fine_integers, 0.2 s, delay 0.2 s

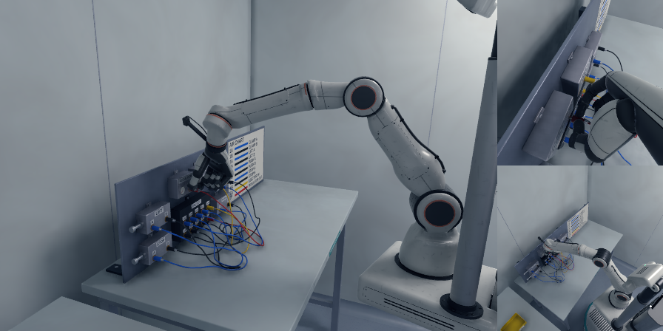R 752 245 1047, 30 40 -87, 28 -90 -32, 0, tips 26 53 154, 30 80 158, 10 64 89, -14 61 79, -31 59 72. Base. Camera -176 1068 1471, 62 -74 -26, -76 -64 1
75194,24504,104686,-26995,-3184,-5051,0,2619,5319,15405,3040,7961,15781,963,6418,8913,-1419,6138,7881,-3140,5928,7183,0,0,0

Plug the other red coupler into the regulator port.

75716,25041,104963,-26956,-3301,-5113,0,2933,6815,14606,2972,6007,14528,961,6412,8865,-1434,6124,7899,-3083,5986,7166,-9,5,2
